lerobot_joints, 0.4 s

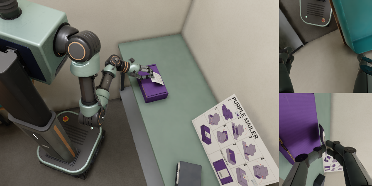R joints -29 11 123 -54 -79 73, 329 -470 143, 29 -85 -43, 27 -36 89, 0, tips 0 -5 145, 12 8 147, -12 8 146. L joints -32 3 137 7 -100 -79, 257 225 79, 8 -8 -99, -13 99 -8, 126, tips 0 87 139, 12 -85 139, -12 -85 140. Torso joints 817. Base. Camera -380 -536 1136, 50 8 -86, 31 -95 10
{"right_j1.pos": -28.9, "right_j2.pos": 10.7, "right_j3.pos": 122.6, "right_j4.pos": -54.0, "right_j5.pos": -79.5, "right_j6.pos": 73.1, "right_grip.pos": 0, "right_thumb_x.pos": 0.0, "right_thumb_y.pos": -5.2, "right_thumb_z.pos": 145.1, "right_index_x.pos": 11.5, "right_index_y.pos": 7.6, "right_index_z.pos": 147.0, "right_middle_x.pos": -11.5, "right_middle_y.pos": 7.6, "right_middle_z.pos": 146.0, "left_j1.pos": -31.9, "left_j2.pos": 2.9, "left_j3.pos": 136.9, "left_j4.pos": 6.8, "left_j5.pos": -100.3, "left_j6.pos": -79.5, "left_grip.pos": 100, "left_thumb_x.pos": 0.0, "left_thumb_y.pos": 86.6, "left_thumb_z.pos": 138.7, "left_index_x.pos": 11.5, "left_index_y.pos": -85.5, "left_index_z.pos": 139.2, "left_middle_x.pos": -11.5, "left_middle_y.pos": -85.1, "left_middle_z.pos": 139.9, "t1.pos": 817.4, "forward.pos": 0.0, "left.pos": 0.0, "turn_left.pos": 0.0}

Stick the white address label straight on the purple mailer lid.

{"right_j1.pos": -29.8, "right_j2.pos": 5.3, "right_j3.pos": 116.9, "right_j4.pos": -59.6, "right_j5.pos": -73.7, "right_j6.pos": 77.3, "right_grip.pos": 0, "right_thumb_x.pos": 0.0, "right_thumb_y.pos": 2.6, "right_thumb_z.pos": 141.5, "right_index_x.pos": 11.5, "right_index_y.pos": -0.8, "right_index_z.pos": 143.4, "right_middle_x.pos": -11.5, "right_middle_y.pos": 0.7, "right_middle_z.pos": 143.0, "left_j1.pos": -31.9, "left_j2.pos": 2.8, "left_j3.pos": 136.9, "left_j4.pos": 6.7, "left_j5.pos": -100.3, "left_j6.pos": -79.5, "left_grip.pos": 100, "left_thumb_x.pos": 0.0, "left_thumb_y.pos": 86.6, "left_thumb_z.pos": 138.7, "left_index_x.pos": 11.5, "left_index_y.pos": -85.6, "left_index_z.pos": 139.1, "left_middle_x.pos": -11.5, "left_middle_y.pos": -85.2, "left_middle_z.pos": 139.9, "t1.pos": 817.4, "forward.pos": 0.0, "left.pos": 0.0, "turn_left.pos": 0.0}
